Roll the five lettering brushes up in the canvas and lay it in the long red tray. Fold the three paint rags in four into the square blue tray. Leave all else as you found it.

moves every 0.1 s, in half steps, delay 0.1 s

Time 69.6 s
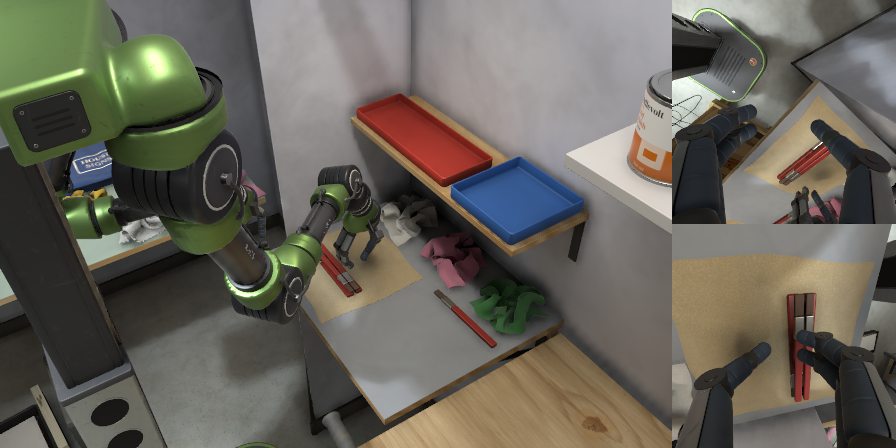C539 R495755529485599492417483447028t500477646i512522646m488521647e456694444 L431744536508600503543494590059t500539645i512462647m488462647e337684494

R581506440505500490500
R581506440505500490500
R581506442507502489500
R581506442505502490500
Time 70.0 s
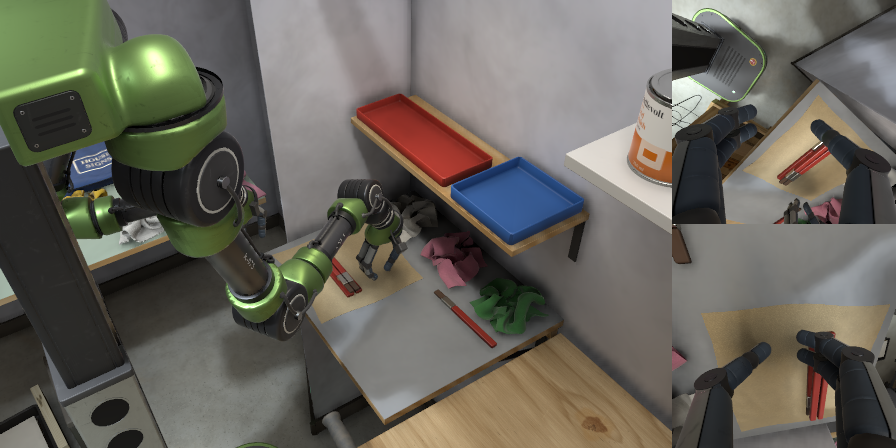C539 R508756520491599494416489446028t500477646i512522646m488521647e457695438 L431744536508600503543494590059t500539645i512462647m488462647e337684494

R581506442505502490500
R581506442505500490500
R581506440505500490500
R581506440505500490500
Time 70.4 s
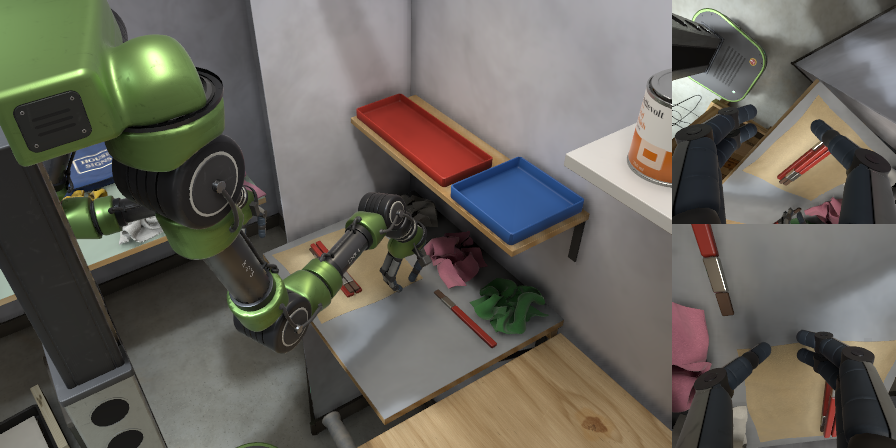C539 R522757511496600497415495447028t500477646i512522646m488521647e458696433 L431744536508600503543494590059t500539645i512462647m488462647e337684494

R581506440506500492500
R581506442507502489500
R579508443507502489500
R578510450
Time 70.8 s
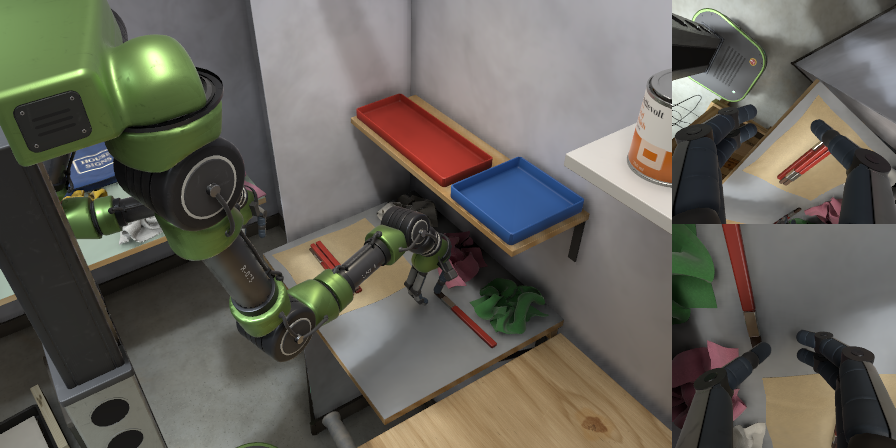C539 R535758502501600501415501447028t500477646i512522646m488521647e460696430 L432744536508600504543494590059t500539645i512462647m488462647e337684494

R573512455504500492500
R563514469
R551514482501502497500
R531510491
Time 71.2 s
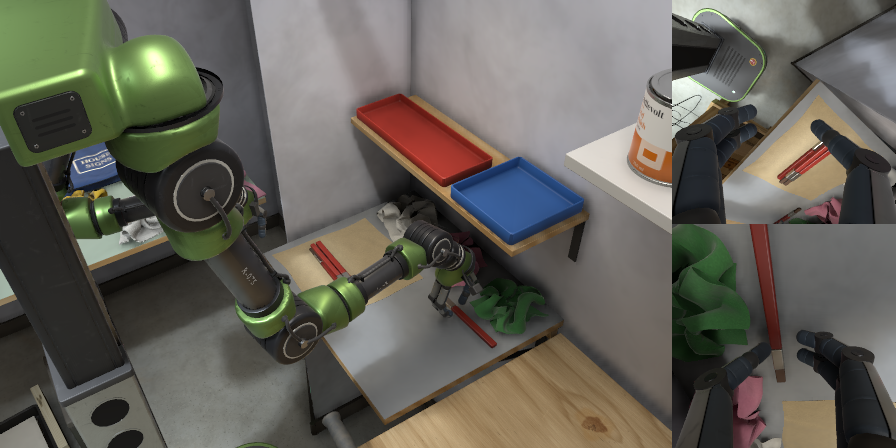C539 R547761495504600503415505447028t500477646i512522646m488521647e464696431 L432744536508600504543494590059t500539645i512462647m488462647e337684494

R516506497
hold
hold
hold
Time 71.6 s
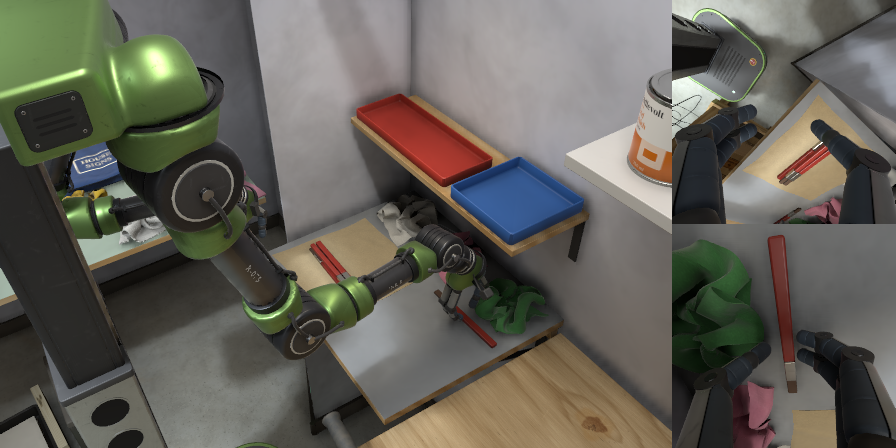C539 R550762495504600503415505448028t500477646i512522646m488521647e465695431 L432744536508600504543494590059t500539645i512462647m488462647e337684494

R496504499
R494508502498498501500
R493512505
R495512504499498503500
